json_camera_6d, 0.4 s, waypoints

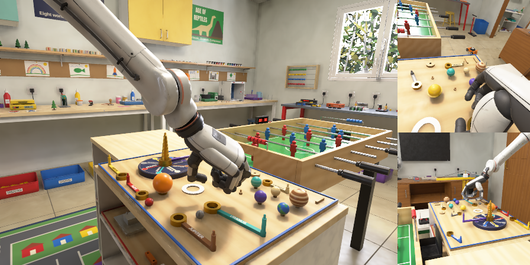R 43 138 630, -10 83 55, 99 12 0, 27, tips 24 33 154, 23 101 156, 9 62 105, -14 57 93, -30 56 85. Base. Camera 1101, 2 -98 -21
{"arm": {"position": [0.043, 0.138, 0.630], "rotation": [0.068, -0.542, 0.838, 0.993, 0.119, -0.003], "gripper": 0.027, "thumb": [0.024, 0.033, 0.154], "index": [0.023, 0.101, 0.156], "middle": [0.009, 0.062, 0.105], "ring": [-0.014, 0.057, 0.093], "little": [-0.030, 0.056, 0.085]}, "base": [0.000, 0.000, 0.000]}

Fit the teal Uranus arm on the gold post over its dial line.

{"arm": {"position": [0.036, 0.170, 0.589], "rotation": [-0.156, -0.570, 0.807, 0.984, -0.019, 0.177], "gripper": 0.027, "thumb": [0.024, 0.033, 0.154], "index": [0.023, 0.101, 0.156], "middle": [0.009, 0.062, 0.104], "ring": [-0.014, 0.057, 0.094], "little": [-0.030, 0.056, 0.085]}, "base": [0.000, 0.000, 0.000]}
